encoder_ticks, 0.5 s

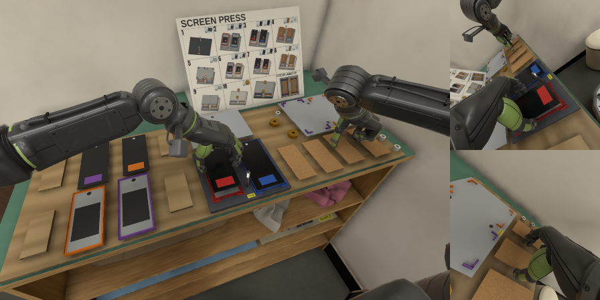R joints 92 76 -96 109 57 -106 118, 411 -492 42, 0 -1 -100, 2 -100 1, 61, tips 15 9 124, 23 85 126, 6 85 125, -10 40 67, -21 39 60. L joints 87 11 -87 88 97 -56 -17, 429 -126 56, 1 -1 -100, 1 100 -1, 59, tips 15 -10 124, 24 -83 125, 7 -84 125, -10 -43 56, -22 -42 51. Torso joints 295. Base. Head -19 46. Camera 98 -29 465, 66 -22 -72, -32 -95 0
3100,2915,958,3283,2691,847,3386,61,15,9,124,23,85,126,6,85,125,-10,40,67,-21,39,60,3040,2178,1062,3049,3152,1409,1854,59,15,-10,124,24,-83,125,7,-84,125,-10,-43,56,-22,-42,51,295,0,0,2048,1833,2570

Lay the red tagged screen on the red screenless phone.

3100,2915,958,3283,2691,847,3386,61,15,9,124,24,84,126,6,85,125,-10,40,67,-21,39,60,3036,2177,1058,3051,3146,1414,1863,44,16,-28,122,23,-74,124,6,-75,124,-11,-44,55,-22,-42,51,295,0,0,2048,1833,2570
